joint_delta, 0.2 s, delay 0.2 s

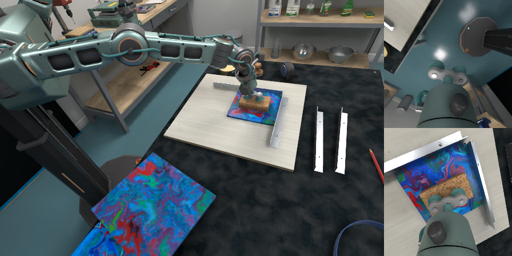R joints 95 7 -6 30 -6 -46 141, 797 -352 962, 31 -6 -95, 56 -79 24, 40. L joints 143 -2 51 104 33 -41 93, 457 -25 1159, 0 -8 -100, -95 30 -3, 40. Torso joints 761. Camera 427 -884 1472, 14 69 -71, 93 -34 -15

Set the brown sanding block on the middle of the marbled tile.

R701459441862477747512500 L501500500499500499500500
